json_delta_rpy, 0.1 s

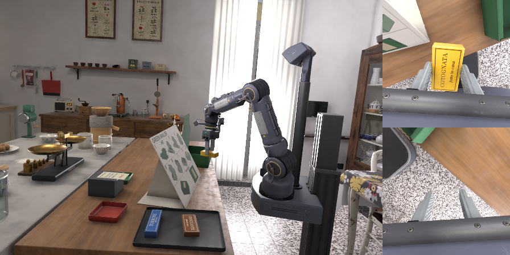R 463 -403 148, 0 0 -100, 86 -51 0, 45. L 412 43 128, 0 1 -100, -26 -97 -1, 49. Base. Camera 158 1449 463, 25 -96 -15, -96 -26 6

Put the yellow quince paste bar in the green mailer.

{"left": {"position": {"x": 15.7, "y": -24.7, "z": 0.1}, "rotation": {"roll": 0.1, "pitch": -0.1, "yaw": 3.5}, "grip": 0.43}}
